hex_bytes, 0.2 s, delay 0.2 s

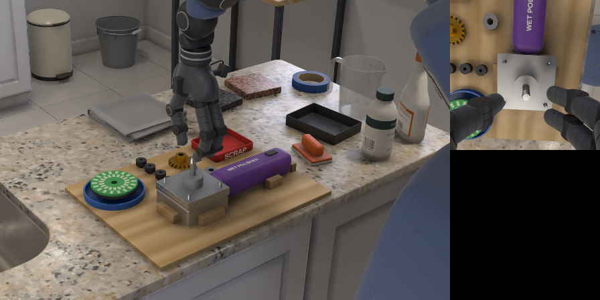R -35 705 1346, -1 100 0, 64 0 -77, 49, tips 0 -37 177, 15 35 178, -15 35 178. Base. Camera 1784, 2 47 88, 100 -4 0

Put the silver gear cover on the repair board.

8097F194F800800800ACF800800800800800800800800800800800800
